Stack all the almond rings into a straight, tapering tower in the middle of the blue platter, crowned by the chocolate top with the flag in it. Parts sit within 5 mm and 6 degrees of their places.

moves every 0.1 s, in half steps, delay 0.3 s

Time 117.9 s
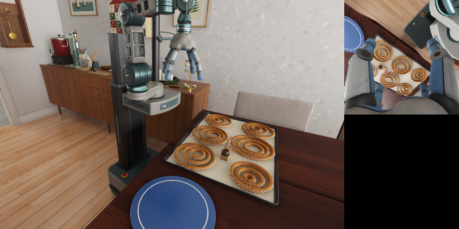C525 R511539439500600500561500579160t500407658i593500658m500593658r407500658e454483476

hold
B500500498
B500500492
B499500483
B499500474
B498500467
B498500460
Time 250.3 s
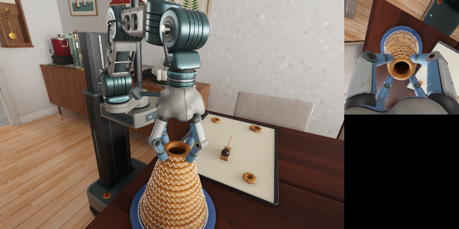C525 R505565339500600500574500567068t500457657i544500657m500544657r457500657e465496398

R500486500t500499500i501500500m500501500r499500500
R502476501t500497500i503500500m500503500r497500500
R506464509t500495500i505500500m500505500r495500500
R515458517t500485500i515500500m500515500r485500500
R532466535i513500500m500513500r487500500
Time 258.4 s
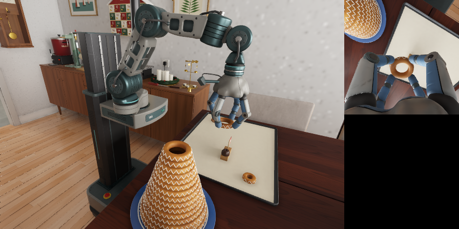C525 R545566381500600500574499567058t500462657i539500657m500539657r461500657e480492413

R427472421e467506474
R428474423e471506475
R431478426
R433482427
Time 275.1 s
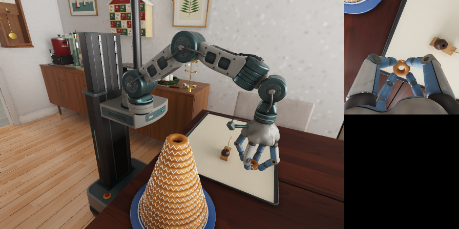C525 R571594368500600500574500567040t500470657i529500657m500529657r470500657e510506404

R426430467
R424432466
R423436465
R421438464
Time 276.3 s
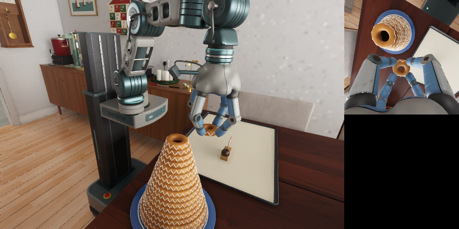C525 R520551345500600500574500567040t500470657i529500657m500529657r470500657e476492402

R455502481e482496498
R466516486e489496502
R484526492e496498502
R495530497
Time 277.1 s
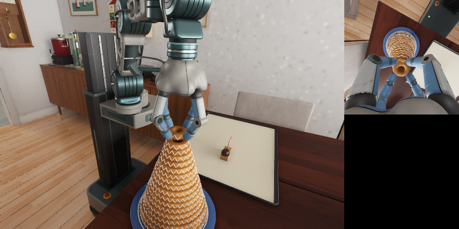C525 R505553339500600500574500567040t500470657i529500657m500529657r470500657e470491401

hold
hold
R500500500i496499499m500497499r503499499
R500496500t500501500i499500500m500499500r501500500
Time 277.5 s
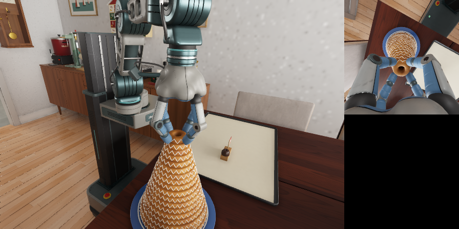C525 R505554339500600500574500567040t500470657i529500657m500530657r470500657e470491402

R500488500t500499500i501500500m500501500r499500500
R500476500t500497500i503500500m500503500r497500500
R506466506t500495500i505500500m500505500r495500500
R515460517t500483500i517500500m500517500r484500500
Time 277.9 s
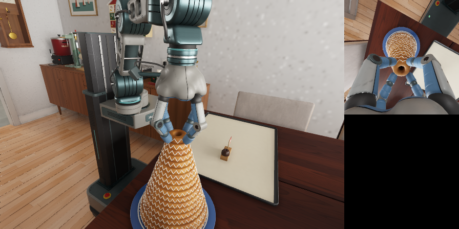C525 R505553339500600500574500567042t500469657i530500658m500530657r469500657e470491402

R534470536500504500500t500474500i527500500m500527500r474500500
R548486554500508500500r478500500
R562502570500512500500
R569514577500516500500t500496500
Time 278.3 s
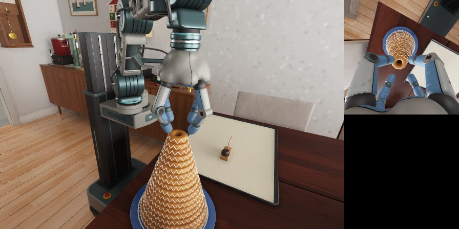C525 R509546343500600500575500566074t500452657i546500658m500546658r454500658e472490404

R573524579500518500500
R571530578500518500500
R569534577500518500500
R569538577501516498500
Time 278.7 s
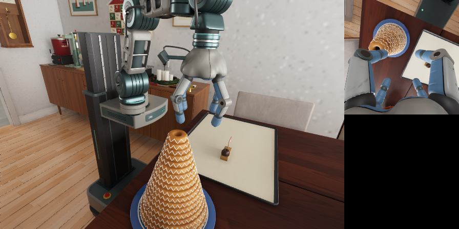C525 R523549358500600499582500557099t500441657i559500658m500559657r441500657e475487413

R568544576501516498500
R564548574502518501500e527502513
R564554571502518501500
R561560567501518498500
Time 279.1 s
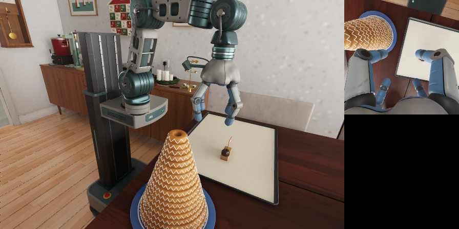C525 R538557375500600499589500546099t500441657i559500658m500559657r441500657e481485419

R559566564501518498500
R552574559501516498500
R544582549501516498500
R533588538500516500500
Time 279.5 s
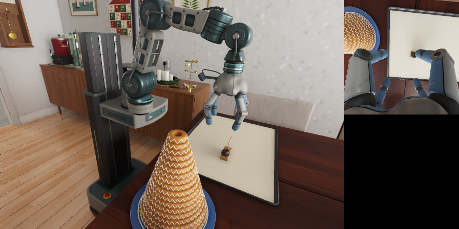C525 R551570390499600500594501533099t500441657i559500658m500559657r441500657e489487422

R521584523498512499500
R511578512499506497500
R504564505501502498500
R501550503
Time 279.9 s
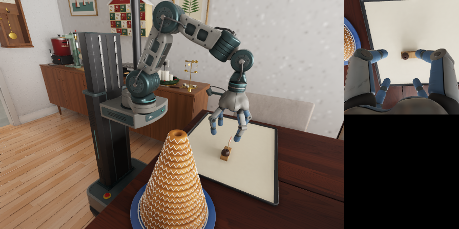C525 R559588398499600500597501523099t500441657i559500658m500559657r441500657e500490422

R500532500
R500518500
R498508499
hold
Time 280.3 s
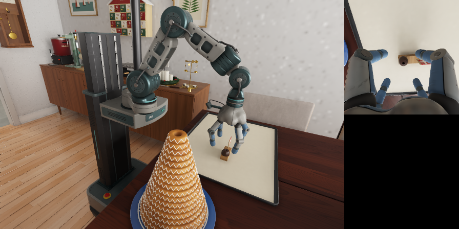C525 R559600399500600500598500522099t500441657i559500658m500559657r441500657e504493420

R500500500
hold
Rt500506500i494500500m500494500r506500500
R502506501t500512500i488500500m500488500r512500500
R506516502t500512500i488500500m500488500r512500500
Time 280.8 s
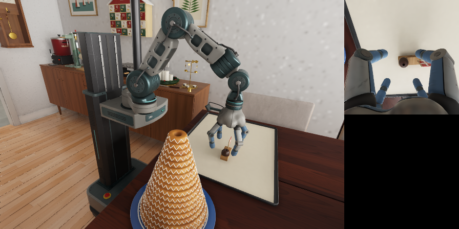C525 R559601399500600500598500522099t500441657i559500658m500559657r441500657e505493420

R508526503t500512500i488500500m500488500r512500500
R508530503t500512500i488500500m500488500r512500500
R506530502t500512500i488500500m500488500r512500500
R503528499t500512500i487500500m500488500r512500500
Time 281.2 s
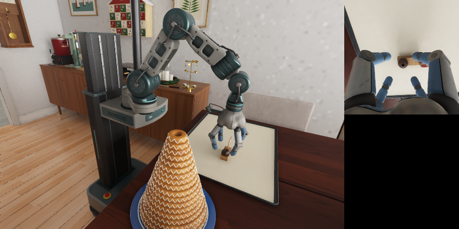C525 R560604399500600500598500522074t500454657i547500658m500547657r453500657e507494420

R501522498t500512500i487500500m500488500r512500500
R500514500t500512500i487500500m500488500r512500500
Rt500511500i488500500m500488500r512500500
Rt500505500i494500500m500495500r505500500
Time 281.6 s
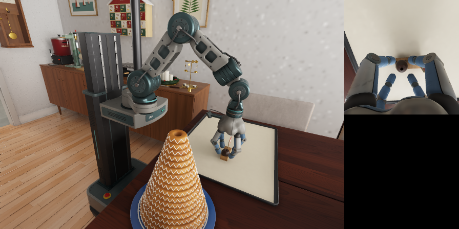C525 R561610400500600500598500522044t500470658i532500658m500533657r468500657e511497419

Rt500501499i498500499m500499499
R498502499t500503498i495500497m500495497r504500497
Rr504500498
R500500500
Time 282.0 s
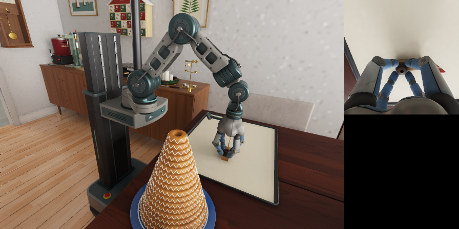C525 R561610400500600500598500522030t500477658i525500659m500526658r475500658e511497419

R500496500m500496499
R500486500
R498474499
R496452495
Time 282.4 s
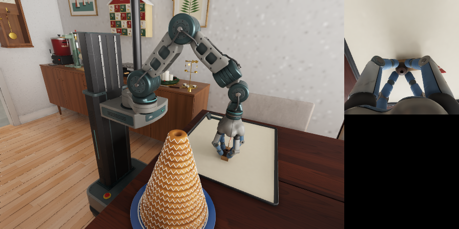C525 R561610400500600500598500522029t500477657i524500658m500525657r475500657e511497419

R490432489
R477418473
R461416456
R450418445
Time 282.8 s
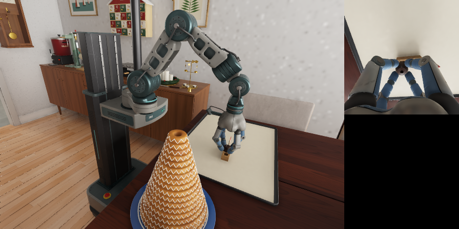C525 R560601399500600500598500522029t500477657i524500658m500526658r475500657e506493420

R443422440
R443426437
R443428437
R441432436
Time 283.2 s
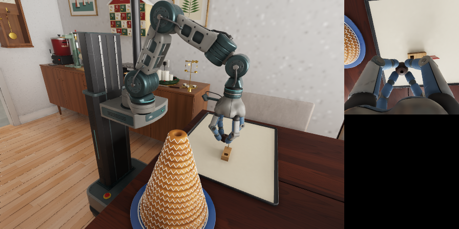C525 R550583388501600500598499522029t500477657i524500658m500526658r475500657e492488419

R440434434
R439434433
R439434433
R437436432e469504478
